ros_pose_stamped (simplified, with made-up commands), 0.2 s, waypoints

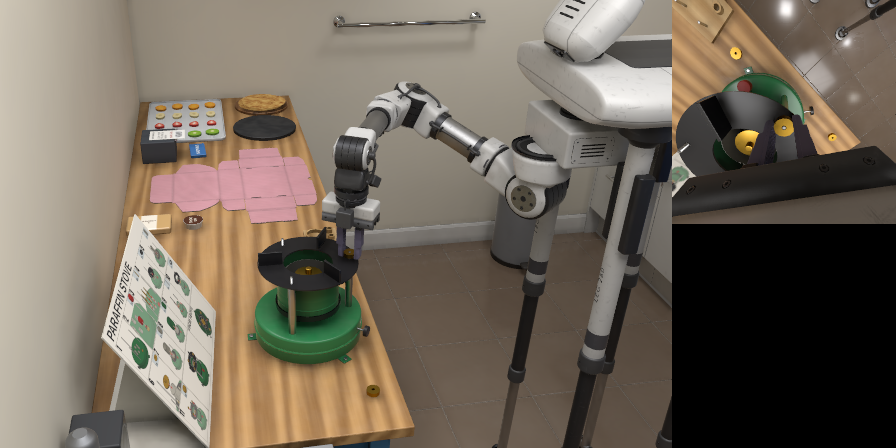R 669 51 980, 0 0 -100, -85 53 0, 24. Base. Camera 953 1335 1768, -17 -86 -48, -98 19 1
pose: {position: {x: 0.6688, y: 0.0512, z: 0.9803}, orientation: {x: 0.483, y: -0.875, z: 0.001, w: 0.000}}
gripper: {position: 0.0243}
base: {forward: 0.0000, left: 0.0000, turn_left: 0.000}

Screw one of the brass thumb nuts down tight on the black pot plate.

pose: {position: {x: 0.6696, y: 0.0509, z: 0.9805}, orientation: {x: 0.231, y: -0.973, z: -0.001, w: -0.001}}
gripper: {position: 0.0003}
base: {forward: 0.0004, left: -0.0002, turn_left: 0.000}
